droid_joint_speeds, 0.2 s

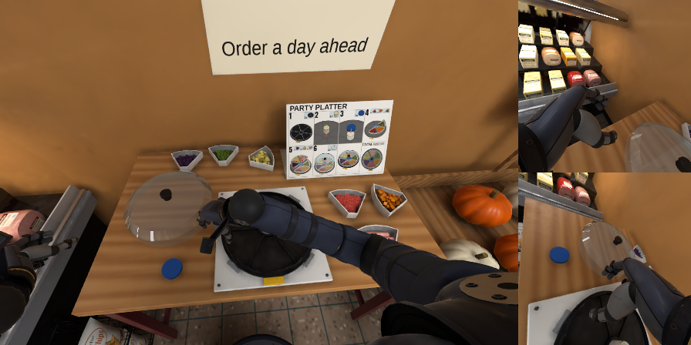R joints 29 21 -53 116 23 -80 25, 444 3 978, -1 0 -100, 80 60 0, 73, tips 15 3 124, 24 90 126, 6 90 126, -10 41 66, -22 39 60. L joints -14 63 -9 127 -1 -60 136, 498 372 1046, 70 -33 -64, -42 -91 0, 52, tips 15 -13 124, 24 -80 125, 6 -80 125, -10 -40 66, -22 -39 60. Torso joints 834. Base. Head -17 47. Camera 126 -23 1545, 65 -20 -73, -29 -96 0

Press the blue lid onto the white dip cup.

[0.20, -0.41, -0.26, -0.34, 0.09, 0.04, -0.27, 0.25, 0.000, 0.000, 0.000, 0.000, 0.000, 0.000, 0.000, 0.000, 0.000, 0.000, 0.000, 0.000, 0.000, 0.000, 0.000, 0.00, 0.00, 0.00, 0.00, 0.00, 0.00, 0.00, 0.46, 0.000, 0.000, 0.000, 0.000, 0.000, 0.000, 0.000, 0.000, 0.000, 0.000, 0.000, 0.000, 0.000, 0.000, 0.000, 0.000, 0.000, 0.000, 0.00, 0.00, 0.00]
